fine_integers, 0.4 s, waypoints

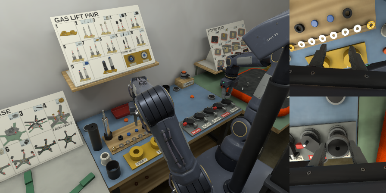R 297 -439 848, 0 0 -100, -12 -99 0, 49. L 430 127 873, 0 0 -100, -47 -88 0, 48. Base. Camera -136 539 1507, 65 -51 -56, -63 -77 -4
29692,-43876,84789,31341,-1925,-20,4889,42981,12732,87266,30454,-7664,-8,4769,0,0,0

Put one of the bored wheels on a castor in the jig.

29683,-43875,83456,31360,-1939,20,4001,42965,12724,87232,30513,-7520,-95,4768,8,9,2
